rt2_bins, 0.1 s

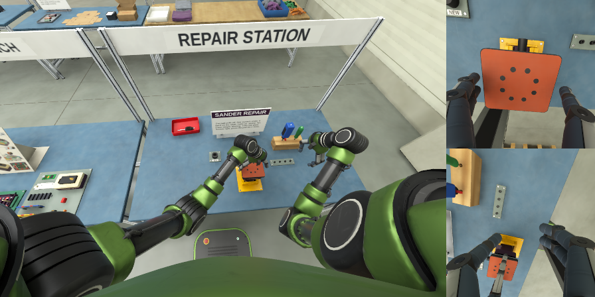R 441 -429 280, 0 0 -100, -93 -36 0, 62, tips 0 -40 146, 12 38 146, -12 39 146. L 456 -193 170, -1 1 -100, 0 -100 -1, 126, tips 0 75 146, 12 -74 146, -12 -74 146. Base. Head -4 58. Camera 102 -7 944, 53 -4 -85, -7 -100 0

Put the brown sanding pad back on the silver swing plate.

0 128 128 128 128 128 128 130 128 128 128 128 128 128 128 128 128 127 130 139 128 128 128 0 128 128 128 128 128 128 128 128 128 128 128 128 128 128
